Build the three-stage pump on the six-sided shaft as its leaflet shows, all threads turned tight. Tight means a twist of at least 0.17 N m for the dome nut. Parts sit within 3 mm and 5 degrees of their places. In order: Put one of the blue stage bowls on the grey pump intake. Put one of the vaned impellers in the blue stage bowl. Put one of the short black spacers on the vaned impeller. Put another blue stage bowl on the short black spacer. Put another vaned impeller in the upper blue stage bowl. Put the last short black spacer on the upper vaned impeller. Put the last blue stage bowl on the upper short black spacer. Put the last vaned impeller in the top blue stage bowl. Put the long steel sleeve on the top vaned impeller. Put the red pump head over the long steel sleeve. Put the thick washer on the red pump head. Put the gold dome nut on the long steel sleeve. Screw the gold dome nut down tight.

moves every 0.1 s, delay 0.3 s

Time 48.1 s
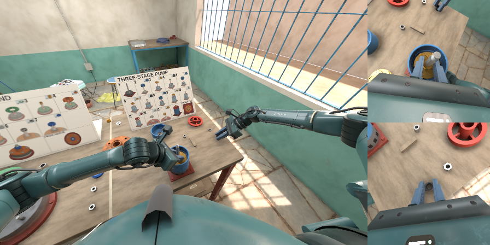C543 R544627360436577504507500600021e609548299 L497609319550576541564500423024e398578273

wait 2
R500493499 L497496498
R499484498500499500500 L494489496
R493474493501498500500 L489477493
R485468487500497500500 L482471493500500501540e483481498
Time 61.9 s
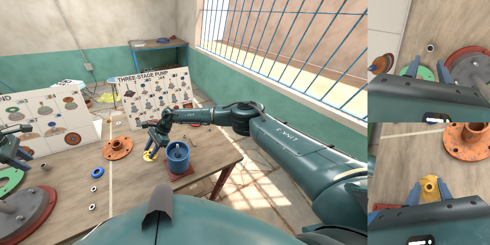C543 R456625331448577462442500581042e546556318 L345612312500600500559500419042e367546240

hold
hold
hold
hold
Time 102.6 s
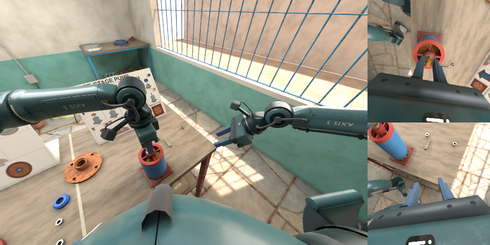C543 R532593328439577520531499595046e626531277 L470587313500600500447500585021e398533290

hold
hold
L500500499500496500500
L500500499500478500500e498497499
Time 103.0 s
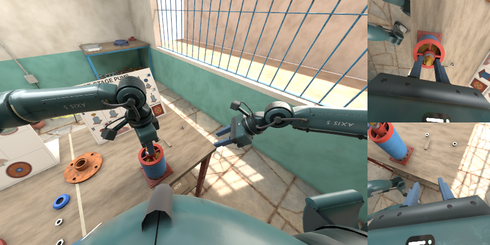C543 R532593328439577520531499595046e626531277 L470587313499600500446500584031e399533290

L500500500500458500500
L500500500500448500500
L500500500500447500500
L500500500500446500500e499495499
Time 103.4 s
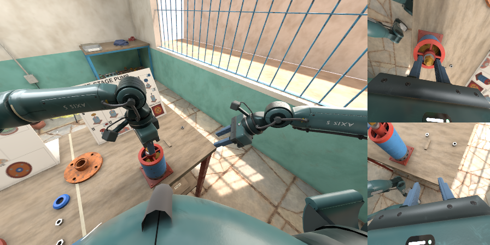C543 R532594328439576520531499595046e626531277 L470588313500600500429500570031e398533290

L500500500500446500500
L500500500500446500500
L500500500500447500500
L500500500500447500500
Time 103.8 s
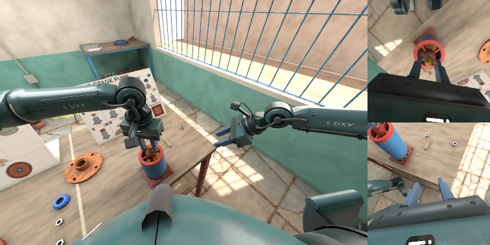C543 R532593328439577520531499595046e626531277 L470587313500600500400500497031e398531289

L500500500500446500500
L500500500500446500500
L500500500500447501500
L500500500500447501500
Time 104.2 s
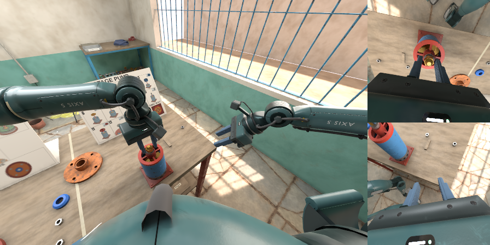C543 R532593328439577520531499595046e626531277 L470587313500600500432500426031e398531289

L500500500500446500500e501494500
L500500500500446500500
L500500500500446500500
L500500500500447500500
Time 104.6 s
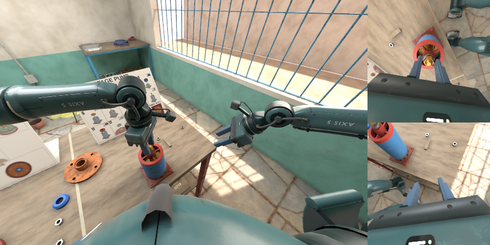C543 R532593328439577520531499595046e626531277 L470587313500600500516500401031e399530289

L500500500500447500500
L500500500500446500500
L500500500500446500500
L500500500500446501500e500496500
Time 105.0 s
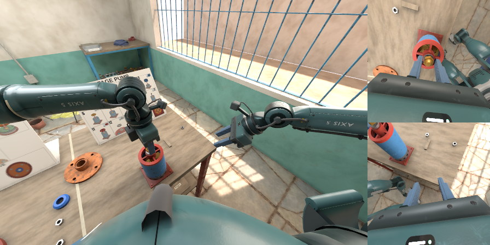C543 R532594328439577520531499595046e626531277 L470588313500600500582500443031e398529289

L500500500500446501500
L500500500500447500500
L500500500500447500500
L500500500500446500500e502494500
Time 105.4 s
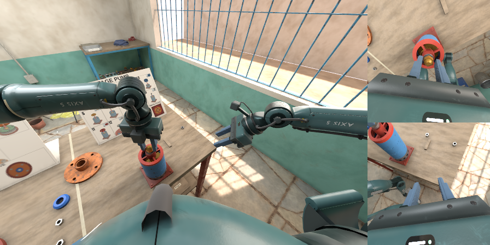C543 R532594328439577520531499595046e626531277 L470588313500600500599500511031e399528289

L500500500500450500500
L500499500500469500500
L500499500500489500500
L500500500
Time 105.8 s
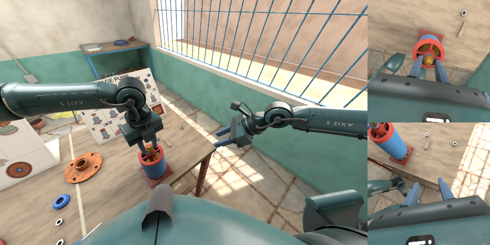C543 R532594328439577520531499595046e626531277 L470588313500600500562500579031e399526289

L500500500500500500481
hold
hold
hold
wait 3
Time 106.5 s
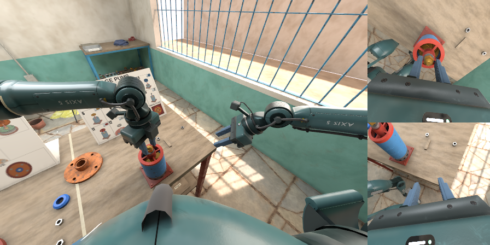C543 R532593328439577520531499595046e626531277 L470587313500600500546500589031e399526289

hold
L500500501500504500500
L500500501500523500500
L500500501500542500500
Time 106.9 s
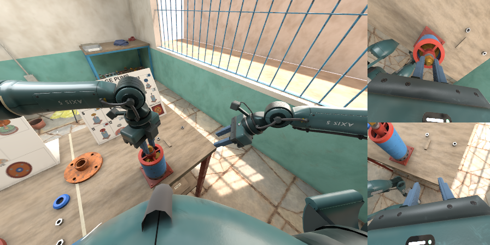C543 R532593328439577520531499595046e626531277 L470587313500600500546500589021e399526289

L500500501500551500500
L500500501500554500500
L500501501500554500500
L500501501500554500500e500499500
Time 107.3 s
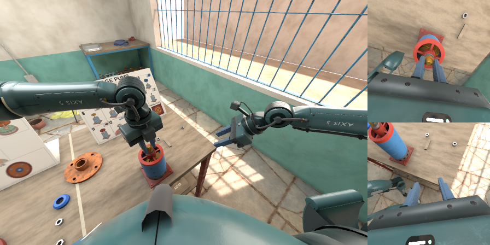C543 R532593328439577520531499595046e626531277 L470587313500600500584500554021e399528289

L500501501500554500500
L500501501500554500500
L500501501500554499500
L501501501500554499500
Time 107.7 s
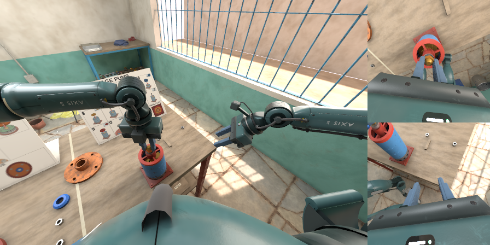C543 R532593328439577520531499595046e626531277 L470587313500600500597500477021e399528289

L501501501500554500500
L501501501500554499500
L501501501500554499500e500501500
L501501501500554499500
